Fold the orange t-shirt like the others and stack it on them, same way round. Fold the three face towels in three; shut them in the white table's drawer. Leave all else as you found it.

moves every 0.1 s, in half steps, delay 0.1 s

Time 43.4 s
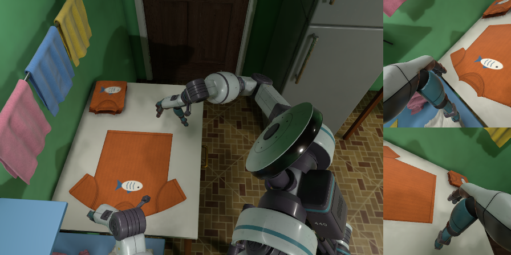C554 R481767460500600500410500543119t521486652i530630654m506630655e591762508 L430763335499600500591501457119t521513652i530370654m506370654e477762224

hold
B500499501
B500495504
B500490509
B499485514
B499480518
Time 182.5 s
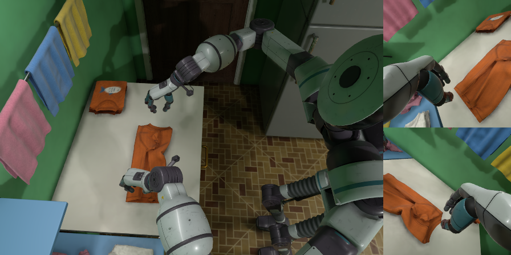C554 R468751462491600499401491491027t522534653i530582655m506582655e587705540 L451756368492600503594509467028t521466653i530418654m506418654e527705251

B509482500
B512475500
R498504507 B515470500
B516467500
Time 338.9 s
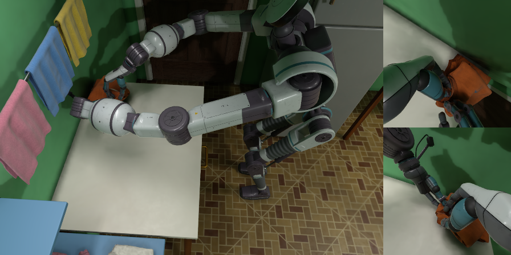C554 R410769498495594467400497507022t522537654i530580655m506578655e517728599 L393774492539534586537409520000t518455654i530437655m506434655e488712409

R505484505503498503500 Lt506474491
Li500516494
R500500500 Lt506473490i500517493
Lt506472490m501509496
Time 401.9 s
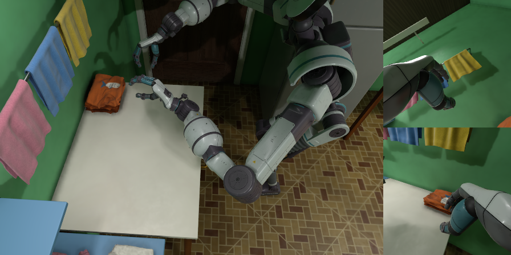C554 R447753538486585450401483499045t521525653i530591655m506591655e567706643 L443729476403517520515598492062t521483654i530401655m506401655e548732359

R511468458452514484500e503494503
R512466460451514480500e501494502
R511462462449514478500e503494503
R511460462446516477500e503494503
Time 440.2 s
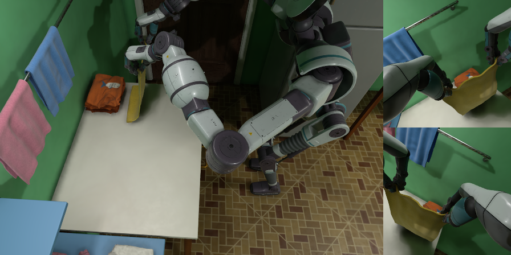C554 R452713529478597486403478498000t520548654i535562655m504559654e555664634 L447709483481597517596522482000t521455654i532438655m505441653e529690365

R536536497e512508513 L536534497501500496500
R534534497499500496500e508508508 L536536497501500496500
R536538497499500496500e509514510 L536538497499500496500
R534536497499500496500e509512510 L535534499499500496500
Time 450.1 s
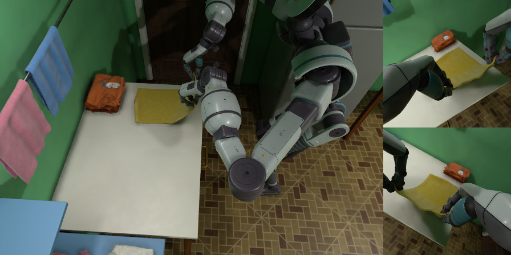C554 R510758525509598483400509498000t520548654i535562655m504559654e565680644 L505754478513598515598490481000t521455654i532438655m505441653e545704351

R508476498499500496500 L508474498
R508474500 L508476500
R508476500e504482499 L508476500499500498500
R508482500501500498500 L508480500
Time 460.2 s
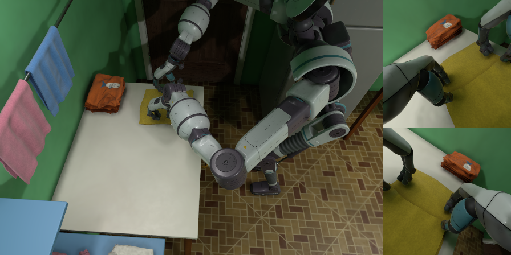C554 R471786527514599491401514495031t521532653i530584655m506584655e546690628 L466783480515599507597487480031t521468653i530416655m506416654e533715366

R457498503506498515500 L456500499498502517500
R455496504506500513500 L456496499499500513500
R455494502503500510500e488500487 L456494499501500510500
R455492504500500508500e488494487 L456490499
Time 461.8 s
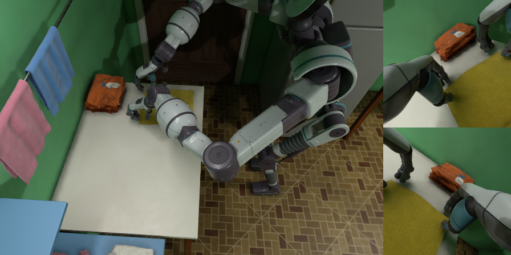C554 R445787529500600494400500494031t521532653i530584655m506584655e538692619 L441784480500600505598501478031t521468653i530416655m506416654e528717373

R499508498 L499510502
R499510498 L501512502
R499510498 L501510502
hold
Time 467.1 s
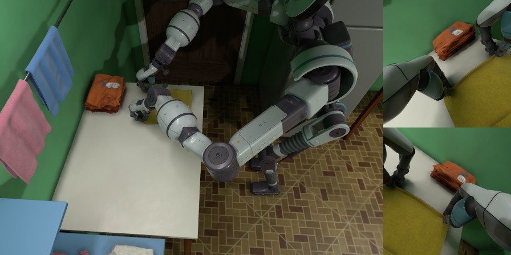C554 R445790528500600495400500494000t519546654i526564655m506564654e538694618 L441788481500600506598501478000t519454654i526436655m506437653e528719374

hold
R501500504 L499502496498500501500
R505492505501500502500 L501494496
R507482504i503480492 L503482497499500502500
R511472503501500504500 L508472498i502522491
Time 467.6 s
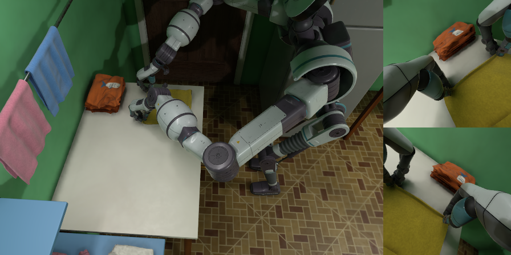C554 R445789528499600495400499494000t519546654i526564655m506564654e538694619 L441787480500600505598501478000t519454654i526435655m506437653e528719374

R515464502501500504500 L510464497499500504500
R518462504501502504500 L512462497499500504500
R518462499500500506500e512482515 L514462498499500504500
R518466499500500506500e512480515 L516464498499500504500
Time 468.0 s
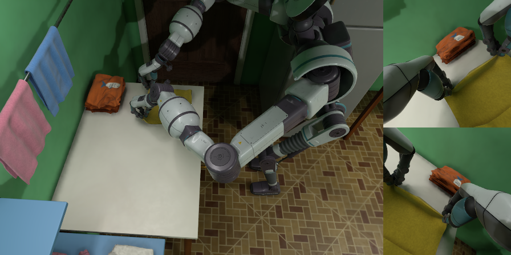C554 R449781528495600495400495495000t522547654i530563655m506563654e541691623 L443778480496600505598505478000t521454654i531438655m506437654e529716371

R520466499502500506500 L518466497502500506500
R523468500501500504500 L522468498502502506500
R524466498502500506500 L524468498500500506500e509484481
R527470499502500506500 L526468497500500506500
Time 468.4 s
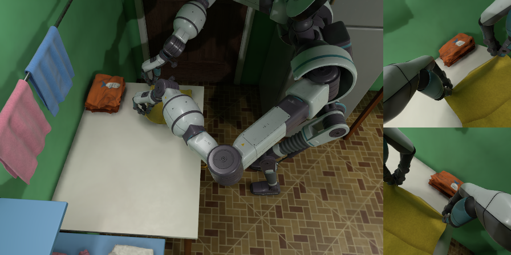C554 R452775528491600495401491495000t522547654i530563655m506563654e543688626 L447772480492600506597509478000t521454654i531438655m506437654e531715369

R529472499502500506500 L529472499500500506500
R531476498500500506500 L532476496500500506500
R532478498500500508500 L534476495500500506500
R536480497502500508500e514494515 L534478497500500508500
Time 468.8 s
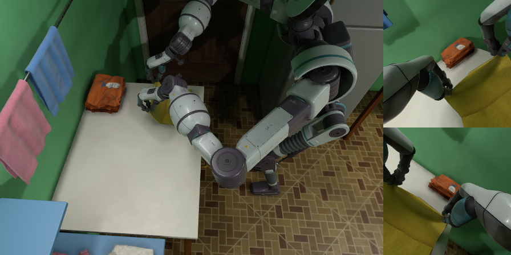C554 R458768528486599496401486495000t522547654i530564655m506563654e547687629 L453766479487599505597514479000t521454654i531438655m506437654e533712365

R538482496502500506500e514492515 L536480497500500506500
R536484497502500506500e514496515 L536484497502500506500
R537484498502500506500e517502516 L538484496502500506500
R539490498502500506500e514502513 L540490495500502506500
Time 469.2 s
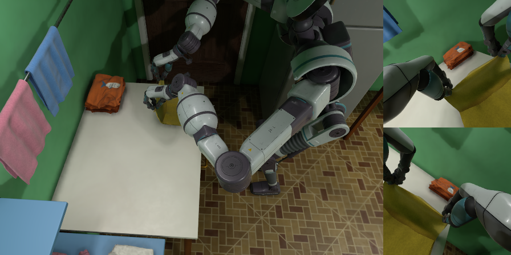C554 R467764527480598496402480495000t522547654i530564655m506563654e551687633 L461762479481598506596520479000t521454654i531438655m506437654e537712360

R541492497500500508500e516504514 L540490495500502508500
R543498497500500508500e516510514 L541496497500500508500
R543502497503500510500e514512513 L541500497501500510500
R542508495503500510500e511516511 L543506497501500510500
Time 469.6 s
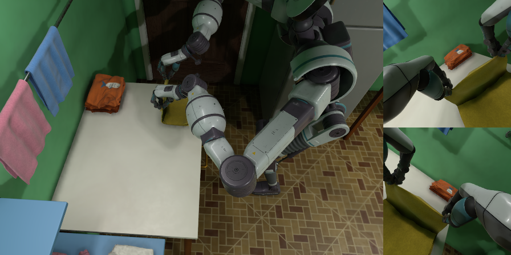C554 R474763527475597496403475495000t522547654i530564655m506563654e554688636 L469760478476597507594525479000t521454654i531438655m506437654e540713357

R540510495503500510500e511518511 L542510495501500510500
R539512498501500510500e510518506 L540514495501500510500
R537516498501500510500e510522506 L536516497499500511500
R534518497503500510500 L532518498500500508500
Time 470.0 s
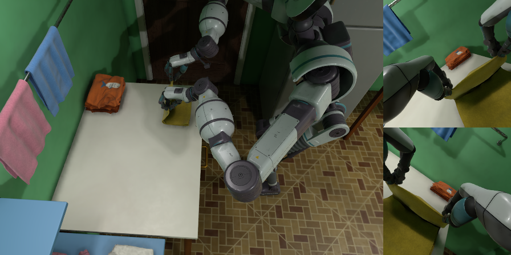C554 R483765526466594497406466495000t522547654i530564655m506563654e556693638 L478762477467594507592534479000t521453654i531438655m506437654e545717354

R526516497502500508500 L527514499500500506500
R518514499502500506500 L518512497500500506500
L510506499
hold
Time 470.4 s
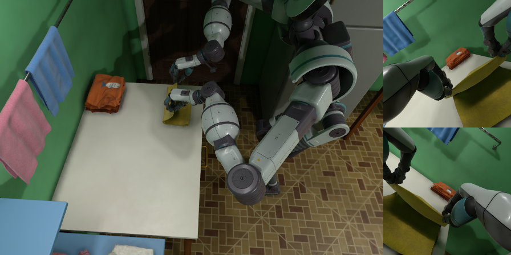C554 R487767526462593498408462494000t522547654i530564655m506563654e557696638 L482765477463593508590538479000t521453654i531438655m506437654e547719353

R500500500
hold
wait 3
R506504498501498502500 L506502498501500502500
R512508499501498504500 L512506499501500504500e503500497
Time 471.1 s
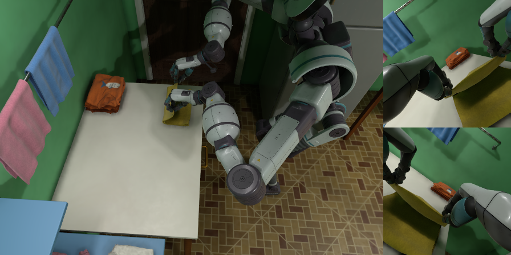C554 R488767525462592498408462494000t522547654i530564655m506563654e557697638 L482765477463592508590538479000t521453654i531438655m506437654e548720353

R518512499502500506500 L518512499502500506500
R520516499500500508500 L521514501500500508500
R524520496501500510500e501522498 L525520500500500508500
R526524495501500510500e498522494 L527522501503500510500
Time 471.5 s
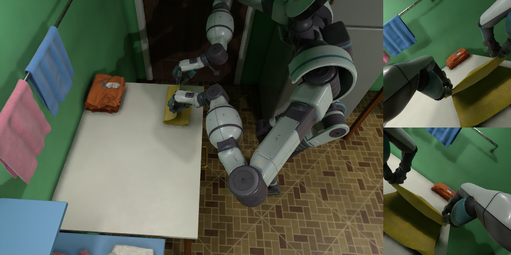C554 R492770525457590498410457494000t522547654i530564655m506563654e558701638 L486768477458590508588543479000t521453654i531438655m506437654e550722352

R526524495501498510500 L527524499503500510500
R526528497503498510500 L525526500501500510500
R522526498503500510500 L523524500501500510500
R520528497500500508500 L522528498501500510500
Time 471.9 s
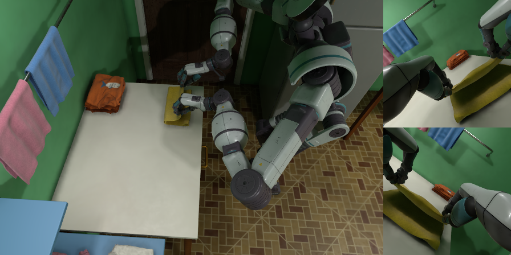C554 R496775524451587499413451492000t522547654i530564655m506563654e559705638 L491772477452587509585549480000t521453654i531439655m506437654e553726351

R520530497500500508500 L520530497500500508500
R518532499501500510500e500528494 L516530498500500508500
R515530500502500508500 L515528500500500508500e510518499
R512526499502500508500 L513528501500500508500e507514502
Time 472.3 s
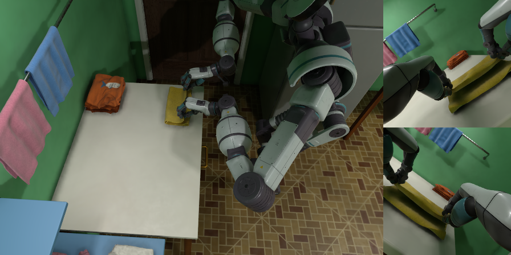C554 R500781524445584499417445492000t522548654i530564655m506563654e559712636 L495778477446584509581554480000t521453654i531439655m506437654e557732351

R508522500 L510522499e508512500
R508518500499500504500 L508518498501500504500e508510500
R504508499 L504508499e506506498
hold
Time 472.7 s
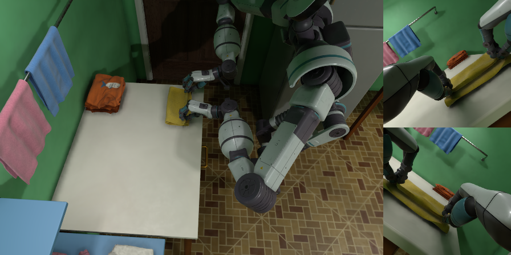C554 R502784524443582499418443493000t522548654i530564655m506563654e559715636 L496782477444582510580557480000t521453654i531439655m506437654e558734351

Li497518492
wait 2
R500500500501500498500t503529488m500493496 L500500500499500498500t504470488
R500498500500500494500t502520492i499490495m500499498 L500498500498500494500t503479492i497509496m500502498
R500496500500500492500t500502497i499505498m500510500 L500496500498502492500t502497497i499493500m499491500
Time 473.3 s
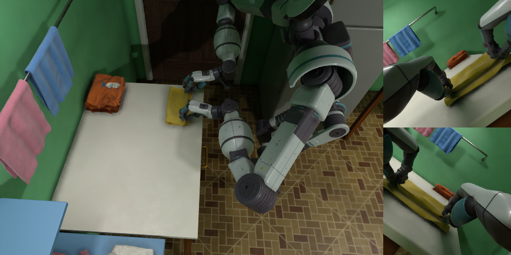C554 R502785524444583499418444492000t522548654i530564655m506563653e559715636 L496782477444583510580556480000t521453654i532439655m506437654e558734351

R500494500499500490500t500489499i499514499m501513500 L502494501499502490500t501510499i499484501m500488500
R498492501499500488500t500486500i499517500m500516501 L500492500499500488500t502513500i499483500m500485501
R498488501498502486500t500486501i500513500m500511501 L498488501499500488500t501514501i499484499m500489501
R498484501498502486500t500494501i500505500m500505501 L496484501498500486500t500506501i499494499m500494501
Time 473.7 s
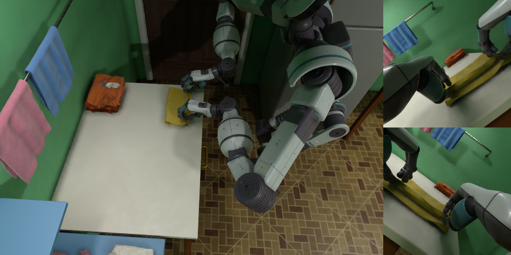C554 R502783524450587499414450493021t522538653i529580655m506578654e559712636 L496781477451587509584550479020t522462653i530422655m506422654e556731351

R498482501498500486500t500499501i500499500 L498482501498500486500t500501500m500499500
R496480501499500488500t500501500 L496480501499500488500i500502500
R496480501499500488500 L496480501499500488500
R498482499499500490500 L496482499499500490500
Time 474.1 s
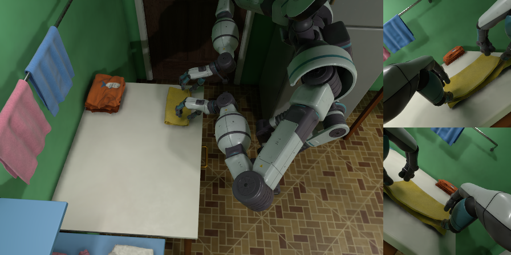C554 R502780524458591498409458494025t521535653i529581655m506581654e559708638 L496777477459591508588542478026t522465653i529419654m506419654e554728351

R498484499500500494500e494478502 L498486501500500492500e489480499
L500494500
R498496501499500498500
hold
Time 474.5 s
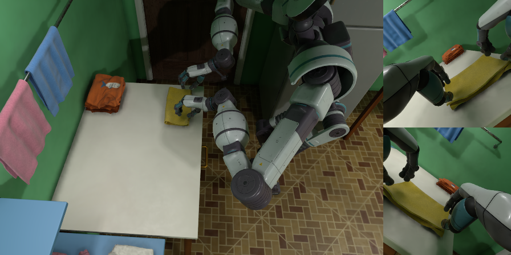C554 R502778524462593498408462493025t521535653i529581655m506581654e559705638 L496775477463593508590538478025t522465653i530419654m506419654e553725351

hold
R491494498498498507500t500498500i500502500m500502500 L490492503503500505500t500503500i500497500m500497500
R479486499495498514500t500494500i500506500m500506500 L481484505506500513500t500506500i500494500m500494500
R467478501494498522500t500491500i500509500m500509500 L471474508510502520500t500509500i500491500m500491500
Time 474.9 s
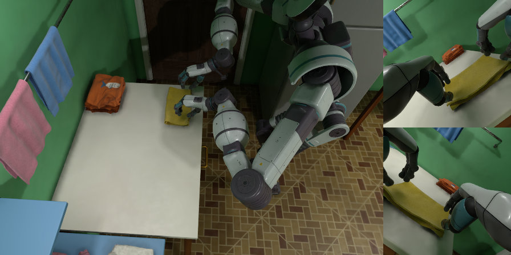C554 R500777524460592497409460493027t521534653i529582655m506582654e560705638 L494774477461592510589540479028t522466653i530418654m506418654e553725351

R459470501493498527500t500489500i500511500m500511500e507506504 L464468512513502526500t500510500i500489500m500490500
R452466500492498531500t500489500i500511500m500511500e505506503 L456460512514502529500t500511500i500489500m500489500
R448462499493498535500t500490500i500510500m500510500e504512501 L452458513513502532500t500510500i500491500m500491500
R445458502495498536500m500506500e504514499 L447456510509502535500m500494500
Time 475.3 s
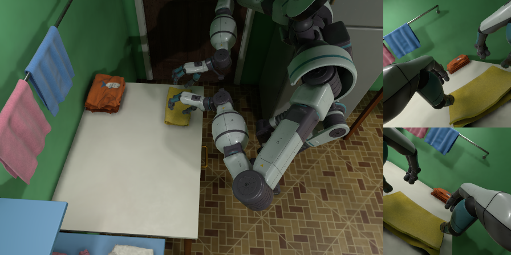C554 R490770523443582492418442495053t521522653i530595655m506595654e561707639 L486766480445582517580557482054t522479653i530405654m506405654e554727351

R443456503498498538500e497510495 L444456509508502537500
R443454505500498537500 L444452507506500538500
R443454505502500539500 L443452505506500538500e491510513
R443450505504500538500 L443452505504500538500e487506514
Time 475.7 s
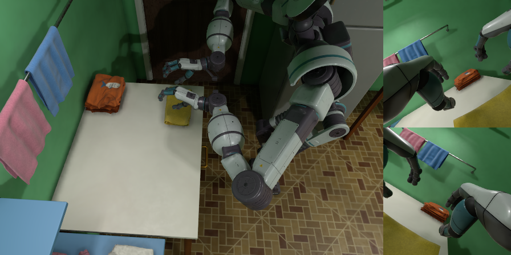C554 R478759524424564490436423495062t521517653i530599655m506599654e560708638 L474755482427564521562577484062t521483653i530401654m506401655e553730353

R441450505503500536500 L441452505504500538500
R439450504503500536500e481504484 L439452504503500536500
R438452506502500537500e478504481 L437452504503500536500
R435452505502500537500e476502480 L433454505503500536500
